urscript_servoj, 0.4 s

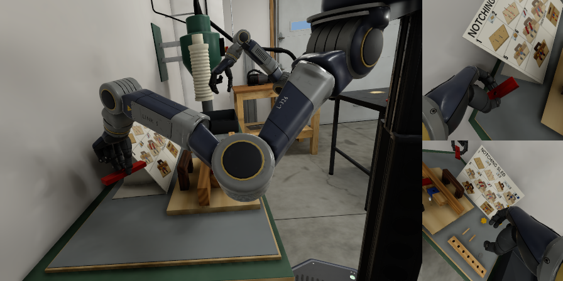R joints 47 67 -43 97 71 -99 -8, 503 -218 296, 0 0 -100, 77 64 0, 42, tips 15 18 124, 23 75 125, 6 75 125, -10 40 66, -22 39 60. L joints 52 60 -56 77 55 -74 -8, 604 327 166, 1 0 -100, -96 27 0, 23, tips 15 -25 124, 24 -63 125, 6 -63 125, -10 -42 57, -22 -42 51. Torso joints 633. Base. Camera 131 722 417, 41 -85 -33, -91 -40 -11
servoj([0.8245, 1.1696, -0.7507, 1.6969, 1.2429, -1.7314, -0.1326]) # right
rq_move(144) # right
set_thumb([0.015, 0.018, 0.124]) # right
set_index([0.023, 0.075, 0.125]) # right
set_middle([0.006, 0.075, 0.125]) # right
set_ring([-0.010, 0.040, 0.066]) # right
set_little([-0.022, 0.039, 0.060]) # right
servoj([0.9118, 1.0489, -0.9719, 1.3378, 0.9639, -1.2927, -0.1469]) # left
rq_move(193) # left
set_thumb([0.015, -0.025, 0.124]) # left
set_index([0.024, -0.063, 0.125]) # left
set_middle([0.006, -0.063, 0.125]) # left
set_ring([-0.010, -0.042, 0.057]) # left
set_little([-0.022, -0.042, 0.051]) # left
set_torso([0.633])
set_base([0.000, 0.000, 0.0000])

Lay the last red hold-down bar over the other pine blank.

servoj([0.8238, 1.1716, -0.7496, 1.6960, 1.2438, -1.7321, -0.1319]) # right
rq_move(143) # right
set_little([-0.021, 0.039, 0.060]) # right
servoj([0.9332, 0.9524, -1.0465, 1.6331, 1.0314, -1.3907, -0.1816]) # left
rq_move(232) # left
set_thumb([0.016, -0.037, 0.121]) # left
set_index([0.023, -0.057, 0.123]) # left
set_middle([0.006, -0.056, 0.122]) # left
set_ring([-0.010, -0.043, 0.056]) # left
set_little([-0.021, -0.041, 0.052]) # left
